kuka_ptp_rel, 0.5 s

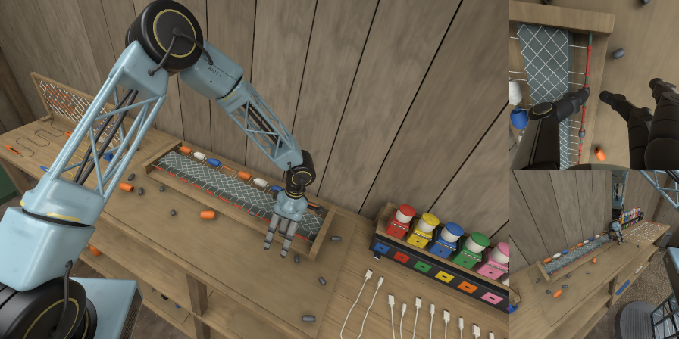R joints 19 51 -39 106 51 40 116, 498 -489 107, 4 -2 -100, -90 42 -4, 19, tips 0 -23 175, 30 102 172, 0 20 177, -30 101 173. Torso joints 602. Base. Camera -111 -324 878, 76 -4 -65, 1 -100 7

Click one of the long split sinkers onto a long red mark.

PTP_REL {A1 11.89, A2 -5.81, A3 5.38, A4 6.74, A5 -4.78, A6 -4.92, A7 -30.59}
GRIP(59.9)
SET_thumb({thumb_x 0.0, thumb_y -14.0, thumb_z 0.6})
SET_index({index_x 0.0, index_y 12.0, index_z -9.1})
SET_middle({middle_x 0.0, middle_y 14.1, middle_z 0.7})
SET_ring({ring_x 0.0, ring_y 13.8, ring_z -9.5})
